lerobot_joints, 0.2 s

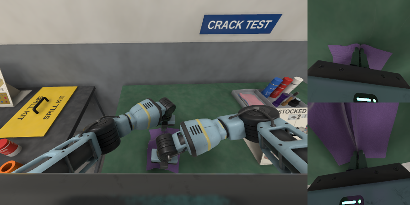R joints 77 19 -112 110 -121 71 104, 278 -45 14, 1 1 -100, -7 -100 -1, 5. L joints 65 -9 -77 46 55 -81 -129, 475 -59 14, 0 1 -100, -6 -100 -1, 3. Torso joints 517. Base. Head 0 46. Camera 92 0 643, 70 0 -72, 0 -100 0
{"right_j1.pos": 76.6, "right_j2.pos": 18.8, "right_j3.pos": -112.2, "right_j4.pos": 110.4, "right_j5.pos": -120.6, "right_j6.pos": 71.5, "right_j7.pos": 104.5, "right_grip.pos": 4, "left_j1.pos": 65.3, "left_j2.pos": -9.4, "left_j3.pos": -77.1, "left_j4.pos": 45.7, "left_j5.pos": 54.5, "left_j6.pos": -80.7, "left_j7.pos": -129.1, "left_grip.pos": 3, "t1.pos": 516.8, "forward.pos": 0.0, "left.pos": 0.0, "turn_left.pos": 0.0, "pan.pos": 0.1, "tilt.pos": 45.8}

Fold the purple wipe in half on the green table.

{"right_j1.pos": 76.5, "right_j2.pos": 18.8, "right_j3.pos": -112.3, "right_j4.pos": 110.3, "right_j5.pos": -120.9, "right_j6.pos": 71.4, "right_j7.pos": 104.5, "right_grip.pos": 13, "left_j1.pos": 65.4, "left_j2.pos": -9.6, "left_j3.pos": -77.1, "left_j4.pos": 45.3, "left_j5.pos": 54.5, "left_j6.pos": -80.5, "left_j7.pos": -129.1, "left_grip.pos": 4, "t1.pos": 516.6, "forward.pos": 0.0, "left.pos": 0.0, "turn_left.pos": 0.0, "pan.pos": 0.0, "tilt.pos": 45.8}
